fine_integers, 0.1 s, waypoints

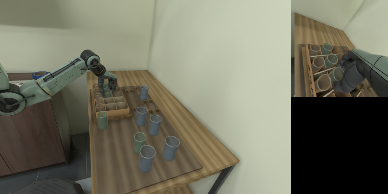R 524 -198 895, 0 0 -100, 98 -21 0, 47, tips 19 22 149, 31 86 150, 8 88 150, -13 52 68. Base. Camera -159 -619 1331, 84 21 -50, 30 -95 10
52377,-19847,89545,24434,19708,10,4657,1850,2167,14883,3122,8650,15033,843,8817,14985,-1337,5217,6774,0,0,0

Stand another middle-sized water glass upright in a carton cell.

52313,-19866,91423,24491,19641,16,6070,1949,1459,14882,3127,9536,15037,845,9506,14990,-1337,4967,7274,-48,1,0
